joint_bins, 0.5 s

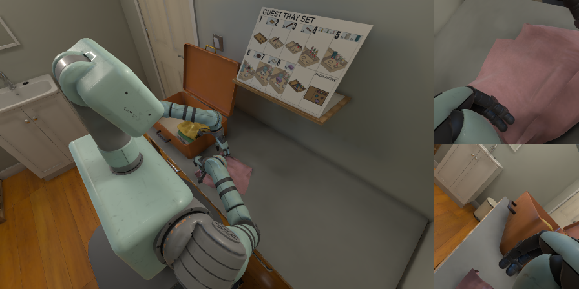R joints 32 -1 -61 84 55 -55 -5, 282 213 48, 0 25 -97, 8 97 25, 34, tips 13 17 104, 18 63 105, 4 63 105. L joints 44 55 -61 92 102 -67 -31, 430 220 47, 0 23 -97, -7 97 23, 33, tips 13 -16 105, 18 -62 105, 4 -62 105. Torso joints 328. Base. Camera 3 -339 836, 41 56 -72, 76 -64 -7

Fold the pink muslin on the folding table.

118 130 134 160 100 91 181 128 128 127 128 128 129 128 128 128 128 128 132 136 133 140 132 126 125 128 128 128 128 128 128 128 127 128 128 128 128 128
